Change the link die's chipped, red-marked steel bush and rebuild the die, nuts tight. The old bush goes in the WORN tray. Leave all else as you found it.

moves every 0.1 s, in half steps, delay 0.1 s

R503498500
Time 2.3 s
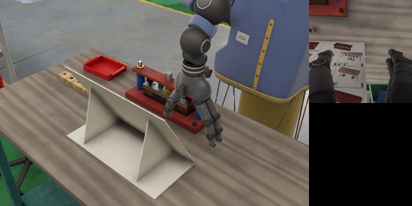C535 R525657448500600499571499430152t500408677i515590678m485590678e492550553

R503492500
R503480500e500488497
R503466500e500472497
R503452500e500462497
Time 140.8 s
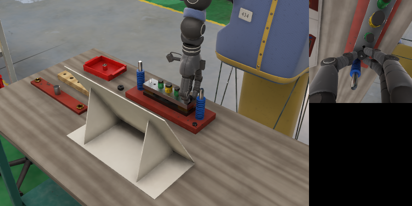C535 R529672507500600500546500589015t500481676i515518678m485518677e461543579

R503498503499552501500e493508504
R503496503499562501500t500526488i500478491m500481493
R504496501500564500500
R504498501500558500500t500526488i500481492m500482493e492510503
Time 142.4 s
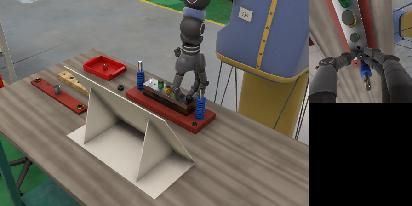C535 R529672508500600500589500546025t500475676i515520677m485525678e459546579

Rt500497500i500510500m500502500
Ri500503501
Ri500499501
hold
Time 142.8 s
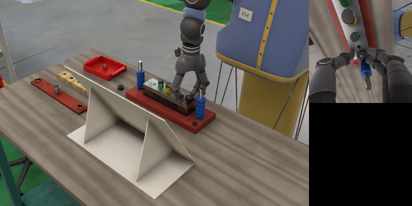C535 R529672508500600500589500546033t500472676i515529678m485526678e459546580

R504498498500498500500
R504498498500488500500
R503498500500476500500
R503498500500460500500
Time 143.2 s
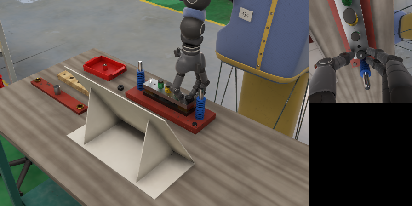C535 R529672507500600500586500551032t500472676i515527678m485526678e459546579

R503498500500446500500e504494501
R503498500500442500500
R504498498499444501500
R504498498499456501500
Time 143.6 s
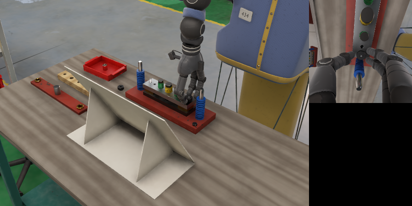C535 R529672507500600500560500580032t500472676i515527678m485526678e460544579

R503498500500470500500
R503498500500486500500
R503498500500496500500
hold
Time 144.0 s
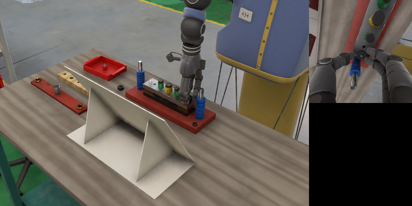C535 R529672507500600500543500590032t500472676i515527678m485526678e460544579

hold
Rt500508500i500495500m500495500
Rt500510500
Rt500504500i500495500m500495500
Rt500501500i500495500m500495500
